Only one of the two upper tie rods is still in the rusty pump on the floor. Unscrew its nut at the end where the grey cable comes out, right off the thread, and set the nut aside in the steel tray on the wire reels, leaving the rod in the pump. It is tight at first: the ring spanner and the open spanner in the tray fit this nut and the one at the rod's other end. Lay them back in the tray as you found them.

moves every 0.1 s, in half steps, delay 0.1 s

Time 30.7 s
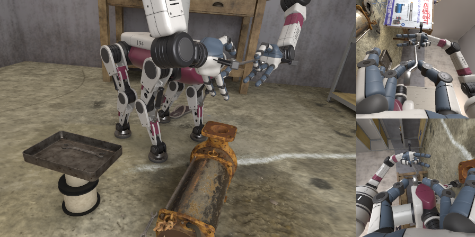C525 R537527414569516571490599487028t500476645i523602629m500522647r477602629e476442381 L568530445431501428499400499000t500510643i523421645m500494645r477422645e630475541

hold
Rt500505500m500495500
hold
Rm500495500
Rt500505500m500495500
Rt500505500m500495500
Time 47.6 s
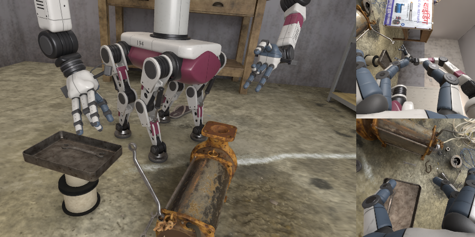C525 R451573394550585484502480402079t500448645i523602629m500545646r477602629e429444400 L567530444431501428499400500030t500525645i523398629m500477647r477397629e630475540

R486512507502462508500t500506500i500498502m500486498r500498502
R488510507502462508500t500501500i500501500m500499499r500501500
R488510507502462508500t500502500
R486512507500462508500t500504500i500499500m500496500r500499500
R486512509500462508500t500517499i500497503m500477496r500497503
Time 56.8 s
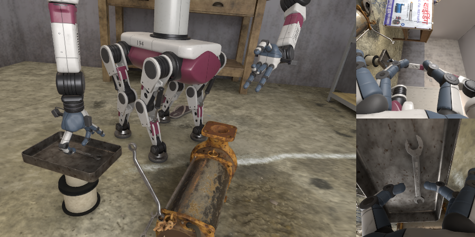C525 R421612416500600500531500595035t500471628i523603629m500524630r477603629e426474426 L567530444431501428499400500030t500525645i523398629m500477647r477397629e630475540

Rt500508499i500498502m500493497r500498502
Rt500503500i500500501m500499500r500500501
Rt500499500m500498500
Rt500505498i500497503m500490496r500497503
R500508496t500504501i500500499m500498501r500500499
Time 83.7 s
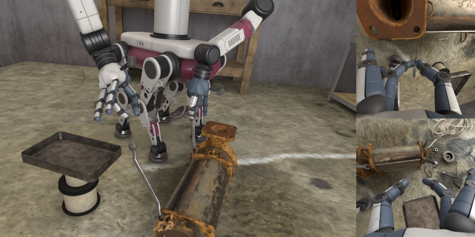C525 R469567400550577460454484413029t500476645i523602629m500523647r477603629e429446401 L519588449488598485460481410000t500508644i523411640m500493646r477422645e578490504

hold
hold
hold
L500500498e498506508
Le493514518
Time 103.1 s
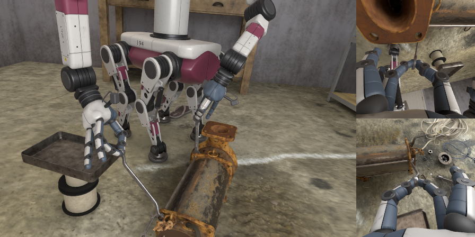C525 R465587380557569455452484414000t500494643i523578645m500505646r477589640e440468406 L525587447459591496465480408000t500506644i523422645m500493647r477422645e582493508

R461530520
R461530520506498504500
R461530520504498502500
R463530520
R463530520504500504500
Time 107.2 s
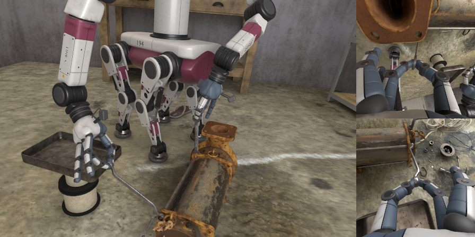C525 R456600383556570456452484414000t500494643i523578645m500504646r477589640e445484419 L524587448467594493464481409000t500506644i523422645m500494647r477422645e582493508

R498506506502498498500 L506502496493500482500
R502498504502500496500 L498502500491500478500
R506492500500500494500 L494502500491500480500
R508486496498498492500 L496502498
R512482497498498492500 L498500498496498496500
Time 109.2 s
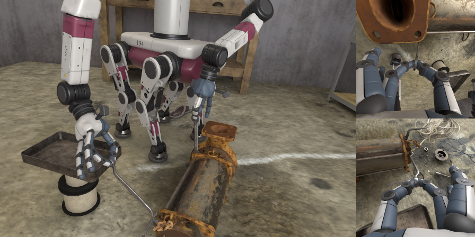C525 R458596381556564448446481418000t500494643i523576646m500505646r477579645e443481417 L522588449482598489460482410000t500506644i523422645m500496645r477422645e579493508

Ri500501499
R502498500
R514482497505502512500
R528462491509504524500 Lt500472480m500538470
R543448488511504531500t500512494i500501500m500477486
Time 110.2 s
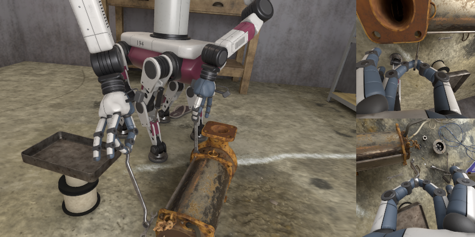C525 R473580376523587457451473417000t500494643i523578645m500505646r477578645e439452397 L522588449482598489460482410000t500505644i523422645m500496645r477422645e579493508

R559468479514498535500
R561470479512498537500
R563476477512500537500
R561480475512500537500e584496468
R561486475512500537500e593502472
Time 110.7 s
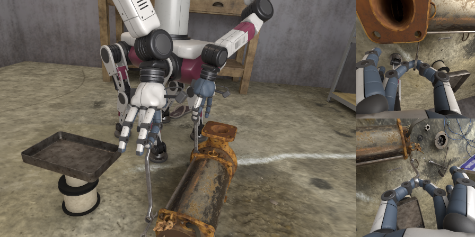C525 R489573370495595469461470413000t500494643i523578645m500505646r477578645e455447387 L522588449482598489460482410000t500505644i523422645m500496645r477422645e579493508

R561490477512500537500e601508479
R553492478511500531500
R541494484507500522500
R520498493503500514500
R508500498
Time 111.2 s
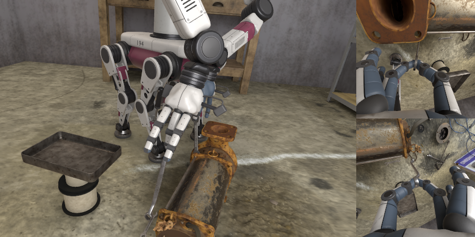C525 R500571366474594477468469411000t500494643i523578645m500505646r477578645e473448383 L522588449482598489460482410000t500505644i523422645m500496645r477422645e579493508

hold
hold
R500500500498500496500
R500500504496498490500
R498500506495496488500 Lm500538471
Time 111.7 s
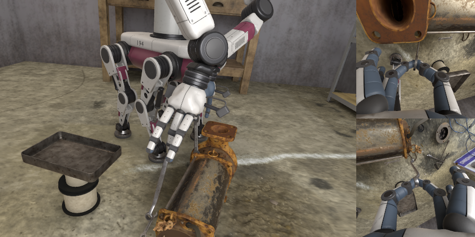C525 R500571366475594476468469411000t500494643i523578645m500505646r477578645e474449383 L522588449482598489460482410000t500505644i523422645m500496645r477422645e579493508

R500502506495496488500
R502502504494498490500
R502500506494498490500
R502500504496500492500
R500500502
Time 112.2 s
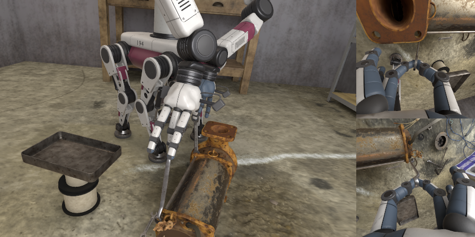C525 R501571368486595471466468412000t500494643i523578645m500505646r477578645e468448384 L522588449482598489460482410000t500505644i523422645m500496645r477422645e579493508

R500500500500500500500
hold
hold
R502500504
R504500508
R505500514
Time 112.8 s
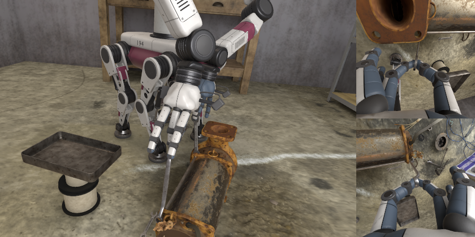C525 R501571368486595471466468411000t500494643i523578645m500505646r477578645e469448384 L522588449482598489460482410000t500505644i523422645m500496645r477422645e579493508

R505502516 Lt500472479m500537472
R503506512
R502508504
R496504492506500498500
R493498484512500497500
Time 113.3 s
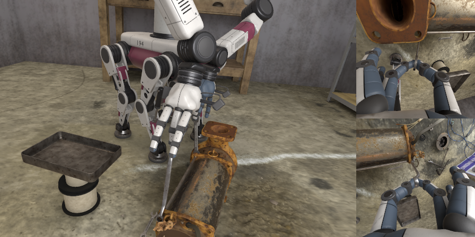C525 R502573370486595471466468412000t500494643i523578645m500505646r477578645e470449384 L522588449482598489460482410000t500505643i523422645m500496645r477422645e579493508

R491494478516500495500
R493492478518500493500
R503494482516500499500
R508496490510500502500
R496498502502500496500
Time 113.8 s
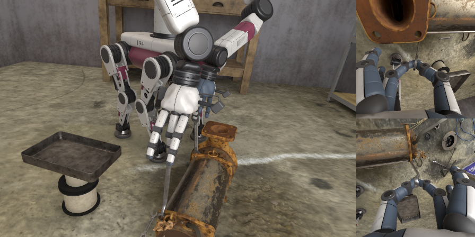C525 R501571365488598483466480408000t500494643i523578645m500505646r477578645e468446383 L522588449482598489460482410000t500505643i523422645m500496645r477422645e579493508

R480498509497500488500
R475500513493500488500
R483500513492502492500
R492500508494502496500
Rt500525484m500458465
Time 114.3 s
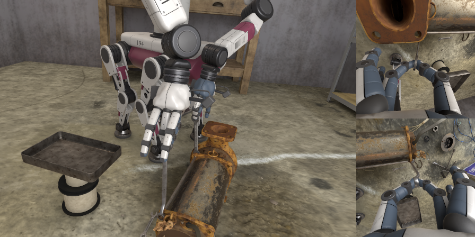C525 R498571368495597478464478410000t500494643i523578645m500505646r477578645e462445384 L522588449482598489460482410000t500505643i523422645m500496645r477422645e579493508

R496500502
hold
hold
R492500502500500498500 L506500496498498504500
R488500503500500496500 L508498494500498508500
R486500505500500496500 L512498493500498510500
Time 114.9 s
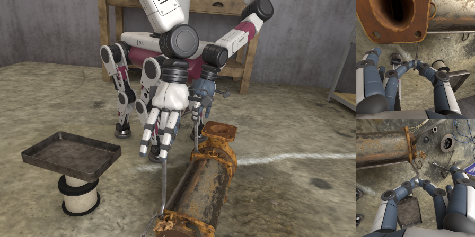C525 R497571368497597478464478409000t500494643i523578645m500504646r477578645e460445385 L522588449480597489461482410000t500505643i523422645m500496645r477422645e580493508

R484500507500500496500 L514498491500498508500
R480500507500500496500 L516498491500498508500
R476500509500500496500 L518498491500498508500
R473500511500500498500 L522498491500498508500
R471500511500500498500 L525496489500498508500t500473482m500540467
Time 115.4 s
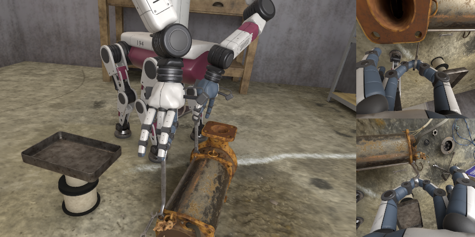C525 R496571368502597477463479409000t500494643i523578645m500505646r477578645e458445385 L523587448473596492462482410000t500505643i523422645m500495646r477422645e581492508

R467500512500500498500 L527496487500498506500
R465500514500500498500 L529496487500498506500
R465500514 L529496487
R465500512502500502500
hold
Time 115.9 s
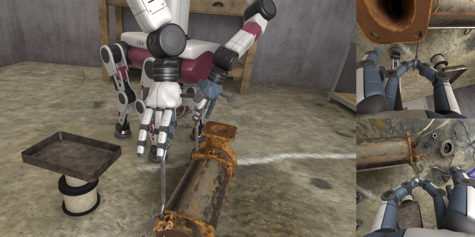C525 R496571368506597475463479410000t500494643i523578645m500505646r477578645e455445386 L523587448468594494462481409000t500506644i523422645m500495646r477422645e582492508

hold
R461504514502500502500
R457506516500500498500 L527498489496496496500
R453508518500502496500 L525498489
R449510518500502496500 L525498489496498496500
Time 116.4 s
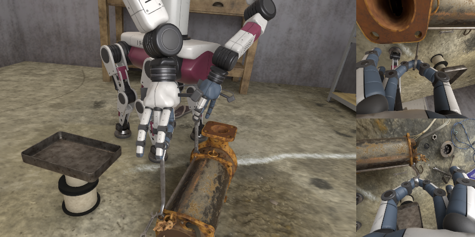C525 R495571369509596474463479410000t500494643i523578645m500505646r477578645e453445387 L523587448468595493463481409000t500506644i523422645m500495646r477422645e582492508

R449512518500500498500 L523498489496498496500
R451514518500500496500
R451516516500500496500 L522498491496498496500
R451518516500500496500 L520498491
R455520514500500496500 L520498491496498496500
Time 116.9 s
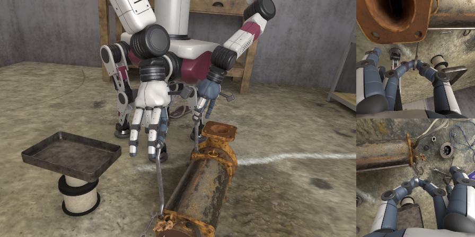C525 R491572370516595472461480410000t500494643i523578645m500505646r477578645e447446390 L523587448470595493462481409000t500506644i523422645m500495646r477422645e582492508

R455520514500500496500 L518498491
R455522514500500496500
R459522512500500496500 L516498491496498496500
R465522510
hold
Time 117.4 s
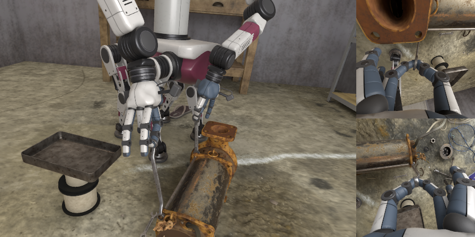C525 R488573372521593470460480411000t500494643i523578645m500505646r477578645e443446392 L523587448472596492461481410000t500506644i523422645m500495646r477422645e581492508

L519498489
hold
hold
R470522509502500500500 L516498491
R461526510500500496500 L516498491498496498500
R459528512498500494500t500526483m500459466 L514498491498496496500
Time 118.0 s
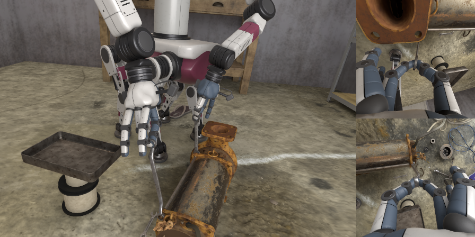C525 R487573372522592469459480411000t500494643i523578645m500505646r477578645e442447393 L523587448472596492462481410000t500506644i523422645m500495646r477422645e581492508

R461528512500500494500 L514498491496498496500e506504506
R463528510500500494500 L512498491
R467528510500500494500 L512498493496498498500
R469528511498500494500
R470528509498500494500 L510498492498498496500
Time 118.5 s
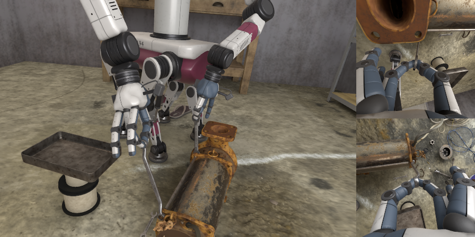C525 R481575374530589466457480412000t500495642i523578645m500505646r477578645e436449397 L523587448474596491461481410000t500506644i523422645m500496646r477422645e581493508

R470530509500500496500
R472528509500500496500 L508500494496498498500
R476528509500500494500 L508500494496498498500
R480526507500500494500
R486522505
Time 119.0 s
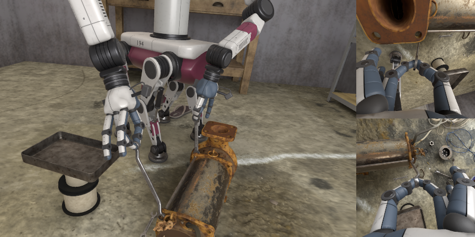C525 R476578376535586464456481412000t500495642i523578645m500505646r477578645e433451400 L523587448476597490461482410000t500506644i523422645m500496645r477422645e580493508

R494516504502500500500
hold
R500514500
hold
R500512500 L498500494496498500500
R502512500 L486502493492498498500
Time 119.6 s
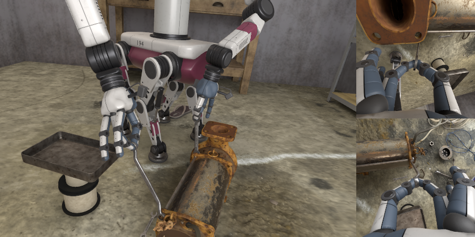C525 R475578376537586463456481412000t500495642i523578645m500505646r477578645e432452401 L523587448477597490461482410000t500506644i523422645m500496645r477422645e580493508

R502510500 L478504493490498498500
L472506493490498500500
L472506495490498500500
L472506495490500500500t500472481m500540467
L478504495492500500500
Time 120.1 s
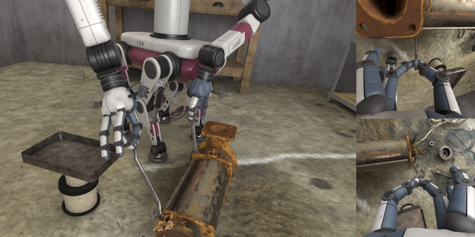C525 R475578376536586464456481412000t500495642i523578645m500505646r477578645e432452401 L517588447479596483461476411000t500506644i523422645m500495645r477422645e577494508

L486504497
hold
hold
hold
L498502502t500475483i500498499m500538471r500498499
L500502504t500489493i500489495m500521487r500489494
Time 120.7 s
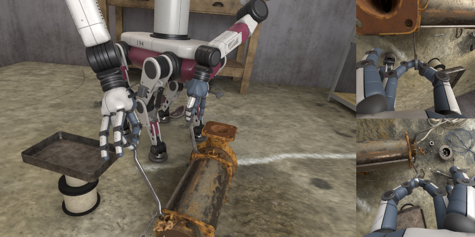C525 R475578376536586464456481412000t500495642i523578645m500505646r477578645e432452401 L516588447480596481461475411000t500506644i523422645m500495645r477422645e575494509

Lt500506500i500484491m500498499r500482489
Lt500512501i500483489m500489501r500482488
Lt500510501i500487491r500487491
Li500490492m500491502r500491493
Lm500494502
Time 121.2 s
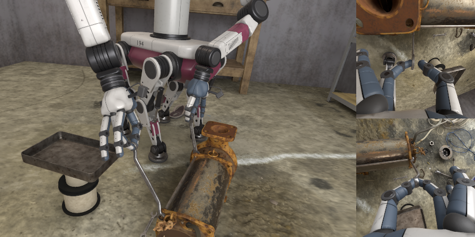C525 R475578376536586464456481412000t500495642i523578645m500505646r477578645e432452401 L516588447479596481461474411011t500515644i523401633m500486646r477400632e575494509

hold
Lt500503500m500494501
L502498504m500498500r500498498
L506498508m500500499
L506498506
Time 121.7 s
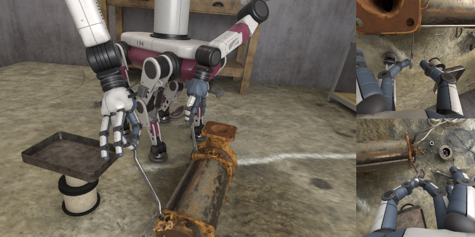C525 R475578376536586464456481412000t500495642i523578645m500505646r477578645e432452401 L516588448479596481461474412021t500519645i523398629m500481647r477399631e577495510

hold
Lm500501500
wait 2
L496500494
L493498486498500500500
L489496479496500502500
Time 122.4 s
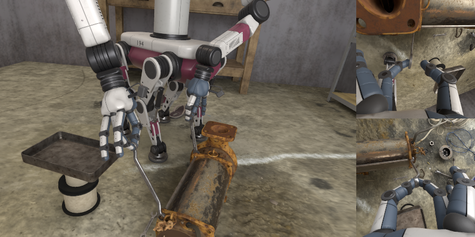C525 R475578376536586464456481412000t500495642i523578645m500505646r477578645e432452401 L516588447479596481461474412020t500520645i523398629m500482647r477399631e577495510

L489496477496500502500
L489496479496500502500
L491496482
L493496486498500500500
L493498488498500500500
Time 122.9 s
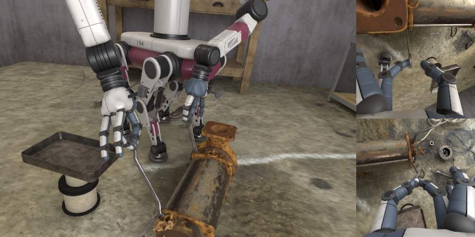C525 R475578376536586464456481412000t500495642i523578645m500505646r477578645e432452401 L513586442478595478462470413020t500520645i523398629m500482647r477399631e573493507

L496500492498500500500
L496500492
hold
hold
L502500502
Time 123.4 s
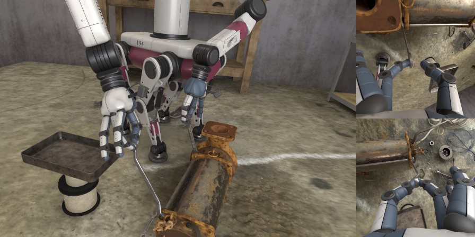C525 R475578376536586464456481412000t500495642i523578645m500505646r477578645e432452401 L512586440478595477462470413020t500520645i523398629m500482647r477399631e572493506

L502502506502500500500
L504502508504500498500
L504502508506500498500
hold
hold
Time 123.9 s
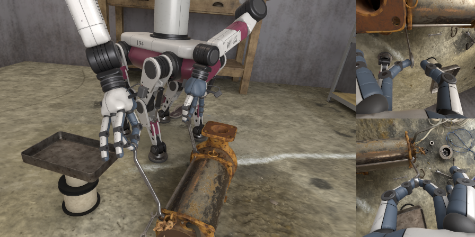C525 R475579376536586464456481412000t500495642i523578645m500505646r477578645e432452401 L513586442479596479461472412020t500520645i523398629m500482647r477399631e572493506

hold
Le498506508
Le491512518
Le487514521
L502502502
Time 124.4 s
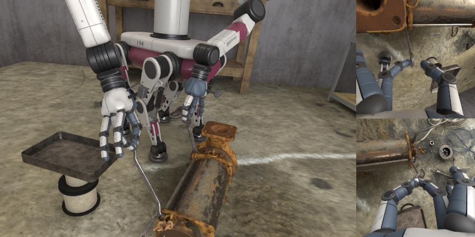C525 R475579376536586464456481412000t500495642i523578645m500505646r477578645e432452401 L513586442479596480461473412020t500520645i523398629m500482647r477399631e571495508

L506504506502500498500e497506512
L506504508e500504510
L506506506
L506508502
L504512500
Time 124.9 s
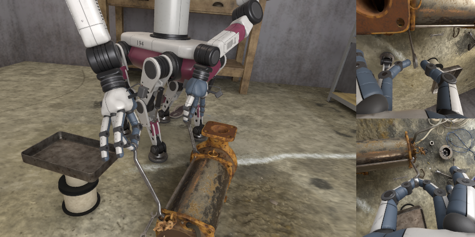C525 R475579376536586464456481412000t500495642i523578645m500505646r477578645e432452401 L514587443479596480461474412020t500520645i523398629m500482647r477399631e571496510

L504512498
L504510498
L506512500
L504512500
L504510500
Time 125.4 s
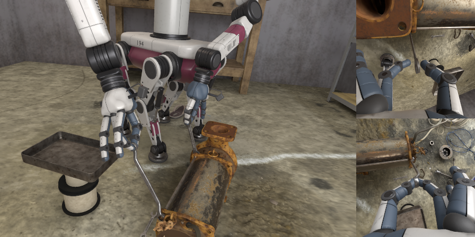C525 R475579376536586464456481412000t500495642i523578645m500505646r477578645e432452401 L516590443479596480461474412020t500520645i523398629m500482647r477399631e570496510

hold
hold
hold
L504502506502500500500t500496500m500505500r500498498
L505504514
L505504516504500498500t500496500m500505500
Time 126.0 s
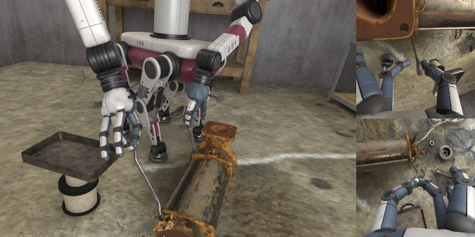C525 R475579376536586464456481412000t500495642i523578645m500505646r477578645e432452401 L516591444479596481461474412016t500518645i523398629m500484647r477399631e569496510

L505502514t500496500m500505500r500498498
L504500508t500496500m500505500
L502502504t500496500m500499500
Lt500496500m500498500
Lt500496500
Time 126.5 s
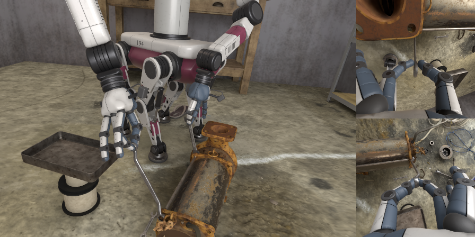C525 R475579376536586464456481412000t500495642i523578645m500505646r477578645e432452401 L517592447480596482461476411006t500512645i523398629m500488647r477400631e571496512

Lt500496500
Lt500496500
Lt500496500
L500500500t500490495i500502502m500519492r500499499
Lt500480488i500506505m500535479r500502502
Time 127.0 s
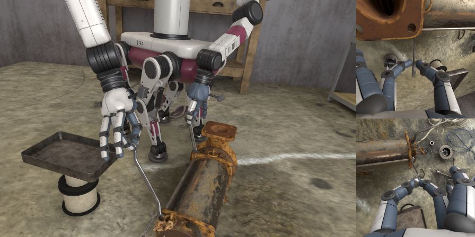C525 R475579376536586464456481412000t500495642i523578645m500505646r477578645e432452401 L517592447480596482461476411003t500508645i523398629m500487647r477400631e571496512

Lt500472480i500506505m500544467r500505504
Li500506505m500542468r500507505
Li500506505r500507505
Lt500473482i500507505m500542469r500507505
Li500507505r500507504
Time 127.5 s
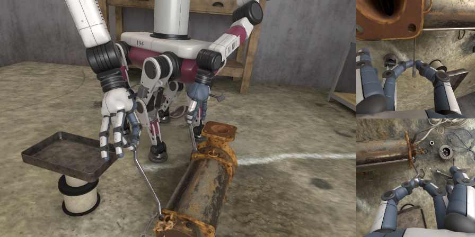C525 R475579376536586464456481412000t500495642i523578645m500505646r477578645e432452401 L517592447480596483461476411000t500506643i523406636m500490646r477408638e571496512

R496510502500500498500 L500498500500500502500i500507504r500506504
R486516505498500496500 L504498498502500504500i500506504r500505503
R478524507498500492500 L508498496502500506500i500505503r500505503
R473530511498500490500 L508496496502500508500i500505502r500503501
R471534511498500490500 L506498496i500502501
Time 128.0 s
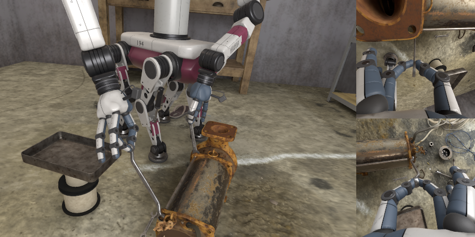C525 R471582377542582461455482413000t500495642i523578645m500505646r477578645e431456404 L518591447476596484462476411000t500506643i523416643m500490646r477417643e573496512

R473532511498500492500 Li500503501m500543468r500502501
R478532509500500494500e501534520 Li500504502r500504502
R478534509500500494500
R480532509498500494500
R484530507498500494500
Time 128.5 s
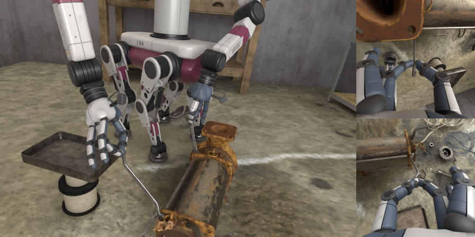C525 R465587379548578459454483413000t500495643i523578645m500505646r477578645e431462408 L518591446476596484462476411000t500506643i523421645m500490646r477421645e573496511

R486528505498500494500
R488528505498500494500
R488530505498500494500
R490528506498500494500
R494522504500498496500
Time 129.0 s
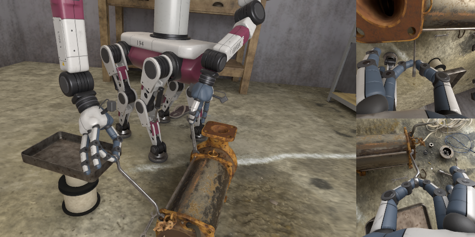C525 R460593381553573457452484414000t500495643i523578645m500505646r477578645e434470413 L519591446476596484462476411000t500506643i523421645m500490646r477421645e573496511

hold
hold
hold
L496492504
L492484508
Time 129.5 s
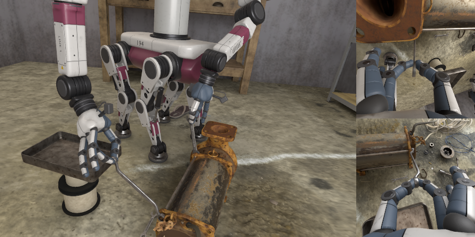C525 R459595382554572457452484414000t500494643i523578645m500505646r477578645e435474415 L519591446476596484462476411000t500506643i523421645m500490646r477421645e573496511

L490478510
L487476511
L487474511
L492480508
L496490504
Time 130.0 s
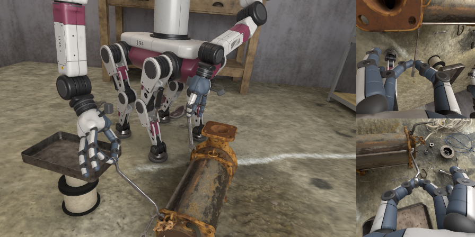C525 R459595382554572457452484414000t500494643i523578645m500505646r477578645e435474415 L516584449476596484462475411000t500506643i523421645m500490646r477421645e577497514

hold
hold
hold
R502498500 L502478508494500504500
R504490498502500504500 L505452516490500506500
R518470493505500512500 L511436521486500505500e554508547
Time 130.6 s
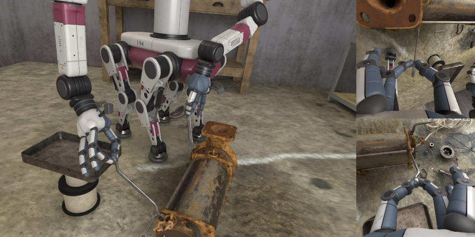C525 R460594382554572457452484414000t500494643i523578645m500505646r477578645e435474415 L515583450475595483462474411000t500506643i523421645m500490646r477421645e579497515

R535452486509500520500 L513434521484500505500
R549444480509500524500 L513442519486500505500
R557446479509498524500 L515450513490500504500
R559450479511498525500 L516456511492500504500
R563454479511498523500 L518458511494500504500
